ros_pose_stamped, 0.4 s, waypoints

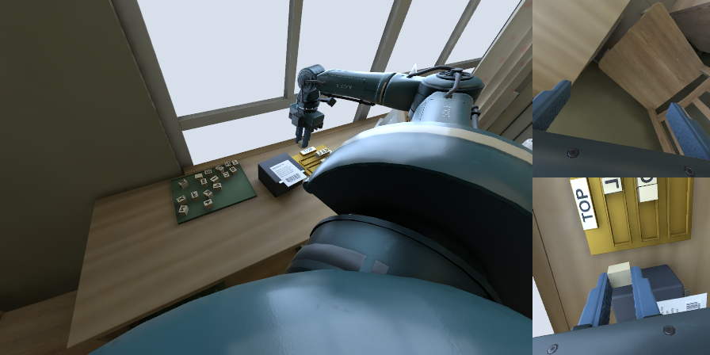R 361 -583 896, 0 1 -100, -97 26 0, 23. L 549 172 1050, 0 0 -100, 0 100 0, 110. Base. Head -50 45. Camera 82 -62 1297, 46 -54 -71, -76 -65 0
right_pose: {position: {x: 0.3611, y: -0.5830, z: 0.8958}, orientation: {x: -0.607, y: 0.794, z: 0.004, w: 0.001}}
right_gripper: {position: 0.0230}
left_pose: {position: {x: 0.5490, y: 0.1718, z: 1.0498}, orientation: {x: 0.000, y: -1.000, z: 0.001, w: 0.000}}
left_gripper: {position: 0.1100}
base: {forward: 0.0000, left: 0.0000, turn_left: 0.000}
head: {pan: -0.866, tilt: 0.785}

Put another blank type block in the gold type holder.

right_pose: {position: {x: 0.3353, y: -0.6448, z: 0.8504}, orientation: {x: -0.588, y: 0.808, z: 0.004, w: -0.002}}
right_gripper: {position: 0.0000}
left_pose: {position: {x: 0.5491, y: 0.1718, z: 1.0497}, orientation: {x: 0.000, y: -1.000, z: 0.000, w: 0.000}}
base: {forward: -0.0002, left: -0.0001, turn_left: 0.000}
